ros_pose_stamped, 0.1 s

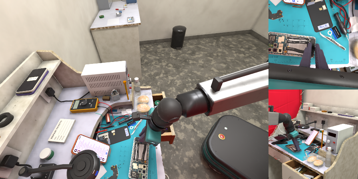R 546 634 794, 31 19 -93, 55 -83 1, 12. Camera 374 784 1367, 52 -44 -73, -72 -69 -10
pose: {position: {x: 0.5458, y: 0.6337, z: 0.7939}, orientation: {x: -0.941, y: -0.283, z: -0.178, w: 0.050}}
gripper: {position: 0.0121}

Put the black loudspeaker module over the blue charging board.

pose: {position: {x: 0.5458, y: 0.6338, z: 0.7886}, orientation: {x: -0.941, y: -0.283, z: -0.178, w: 0.050}}
gripper: {position: 0.0095}
